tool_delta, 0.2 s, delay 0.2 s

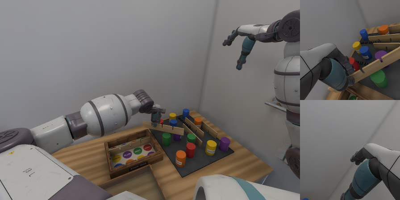R 370 124 645, -7 82 57, -11 -57 81, 119, tips 21 -14 152, 30 130 154, 6 130 155. L 16 516 659, 2 100 5, -32 5 -95, 0, tips 21 -48 153, 34 -68 154, 9 -68 154. Base. Camera 663, -1 48 88, 100 3 0

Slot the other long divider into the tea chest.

R500500500500500500500t500500500i500500500m500500500 L451584497499498463500t502480493i498510497m499508496 B500500500
